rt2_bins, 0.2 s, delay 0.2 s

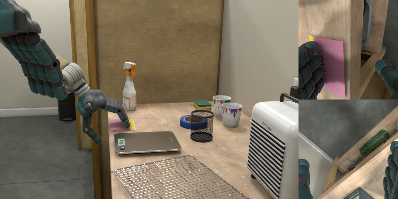R 610 36 301, 0 0 -100, 0 100 0, 156, tips 0 -96 181, 43 93 184, 14 93 184, -14 93 184, -43 93 184. L 322 613 -7, 39 38 -84, -59 -60 -54, 112, tips 0 70 180, 43 -67 184, 14 -67 184, -14 -67 184, -43 -67 184. Camera 1202 -290 463, -58 77 -27, 80 60 0

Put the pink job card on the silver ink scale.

0 128 128 128 128 128 128 0 128 128 128 128 128 128 128 128 128 128 128 128 128 128 128 121 121 128 128 128 128 72 128 128 128 128 128 128 128 128 128 128 128 128 128 128 128
